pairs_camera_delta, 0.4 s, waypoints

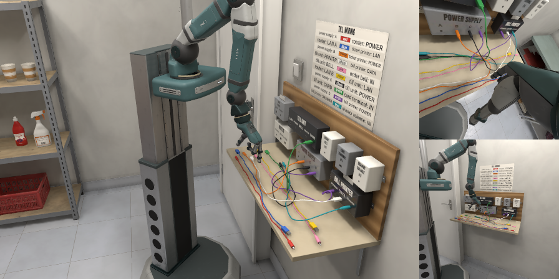R 158 51 1394, -14 76 63, 66 55 -51, 72, tips 15 -12 123, 15 105 124, 7 44 75. Base. Camera 1664, -3 -91 -41

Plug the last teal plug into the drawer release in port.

position x=+0 y=+0 z=+1 rotation rx=+0.1 ry=-0.3 rz=-0.4 grip=-1 thumb thumb_x=+0 thumb_y=+0 thumb_z=+0 index index_x=+0 index_y=+0 index_z=+0 middle middle_x=+0 middle_y=+0 middle_z=+0 | base forward=+81 left=+0 turn_left=+0.0
